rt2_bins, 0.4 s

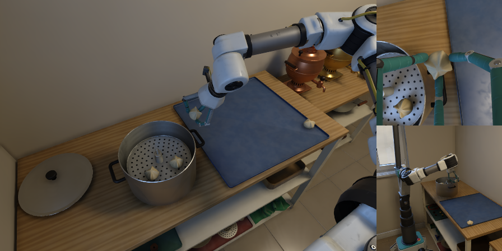R 598 -56 214, 51 6 -86, -58 -72 -39, 39, tips 0 -27 199, 22 12 199, -23 12 199. Base. Camera 72 262 799, 61 -33 -72, -51 -86 -4

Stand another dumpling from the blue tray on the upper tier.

0 133 181 125 117 174 98 220 128 128 128 128 128 128 128 128 128 128 128 128
